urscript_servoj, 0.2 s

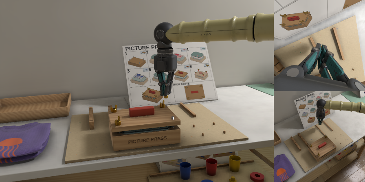R joints 90 18 87 60 91 87 86, 959 -60 93, 0 0 -100, -70 -72 0, 3. Torso joints 579. Base. Camera -13 318 376, 93 -25 -26, -26 -96 -4
servoj([1.5713, 0.3191, 1.5184, 1.0456, 1.5931, 1.5269, 1.4976])
rq_move(249)
set_torso([0.579])
set_base([0.000, 0.000, 0.0000])

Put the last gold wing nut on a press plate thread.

servoj([1.6078, 0.3417, 1.5329, 1.1238, 1.6178, 1.5674, 1.1622])
rq_move(255)
set_torso([0.578])
